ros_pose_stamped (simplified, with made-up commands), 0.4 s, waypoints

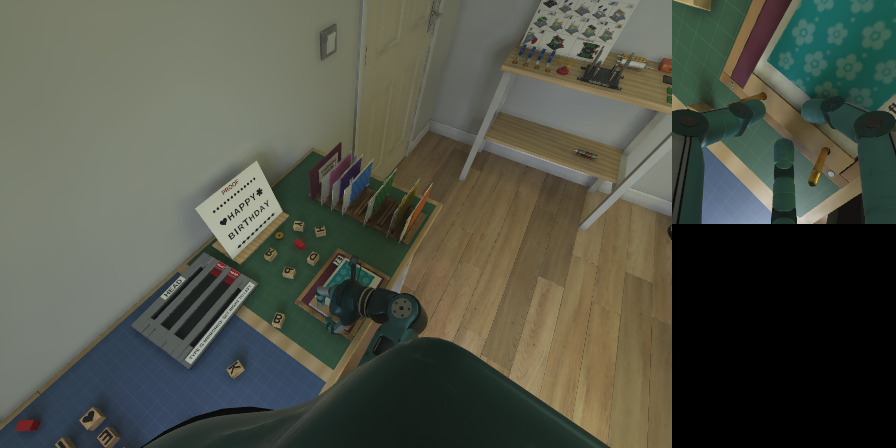R 280 -293 37, 45 7 -89, -88 -10 -46, 35, tips 0 -26 152, 22 13 153, -22 13 152. Base. Head -52 52. Camera 77 -59 768, 39 -49 -78, -78 -62 0
pose: {position: {x: 0.2804, y: -0.2934, z: 0.0369}, orientation: {x: -0.728, y: 0.644, z: -0.150, w: 0.183}}
gripper: {position: 0.0348}
thumb: {thumb_x: 0.0000, thumb_y: -0.0264, thumb_z: 0.1524}
index: {index_x: 0.0220, index_y: 0.0127, index_z: 0.1525}
middle: {middle_x: -0.0220, middle_y: 0.0127, middle_z: 0.1524}
base: {forward: 0.0000, left: 0.0000, turn_left: 0.000}
head: {pan: -0.900, tilt: 0.902}

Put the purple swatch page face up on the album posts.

pose: {position: {x: 0.2716, y: -0.2953, z: 0.0671}, orientation: {x: -0.728, y: 0.644, z: -0.150, w: 0.183}}
gripper: {position: 0.0309}
thumb: {thumb_x: 0.0000, thumb_y: -0.0251, thumb_z: 0.1524}
index: {index_x: 0.0196, index_y: 0.0113, index_z: 0.1521}
middle: {middle_x: -0.0195, middle_y: 0.0112, middle_z: 0.1519}
base: {forward: 0.0001, left: 0.0000, turn_left: 0.000}
